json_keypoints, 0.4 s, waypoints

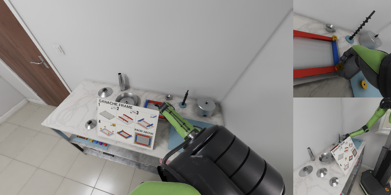R 411 -490 37, 2 12 -99, 5 -99 -12, 15, tips 13 29 124, 25 63 125, 5 55 123, -10 40 62. Base. Head -38 48. Camera 111 -49 837, 53 -41 -74, -62 -79 0
{"arm": {"points": [407.8, -503.7, 156.5, 409.8, -472.2, 39.4, 411.4, -507.0, 35.3], "thumb": [12.9, 28.9, 123.5], "index": [25.1, 63.1, 125.4], "middle": [5.2, 54.9, 122.9], "ring": [-9.8, 40.4, 61.7]}, "base": [0.0, 0.0, 0.000], "head": [-0.663, 0.839]}

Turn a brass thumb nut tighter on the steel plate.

{"arm": {"points": [413.3, -502.0, 156.4, 414.7, -478.0, 38.4, 416.3, -497.8, 36.1], "thumb": [19.1, 60.2, 110.6], "index": [21.1, 43.1, 117.4], "middle": [5.2, 45.9, 118.9], "ring": [-9.8, 41.4, 57.3]}, "base": [0.1, 0.0, 0.000]}
